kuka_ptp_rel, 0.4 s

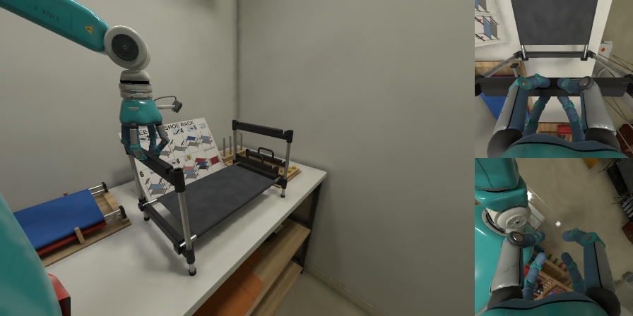R joints 145 65 -18 114 21 112 144, -81 -306 709, -1 -19 -98, -100 0 1, 40, tips 0 -27 123, 27 0 123, 0 27 123, -27 0 123. L joints 22 110 -42 125 -84 65 -17, 285 484 282, -3 1 -100, 70 -71 -3, 20, tips 0 17 122, 18 0 122, 0 -17 122, -17 0 122. Torso joints 609. Base. Head 43 23. Camera 143 63 439, 67 63 -39, 68 -73 0

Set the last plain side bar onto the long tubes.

R: PTP_REL {A1 -0.04, A2 -0.09, A3 -0.07, A4 0.00, A5 -0.12, A6 0.01, A7 -0.04}
R: GRIP(40.3)
L: PTP_REL {A1 -0.61, A2 -1.47, A3 -0.52, A4 -0.60, A5 -1.66, A6 -0.35, A7 0.39}
L: GRIP(5.2)
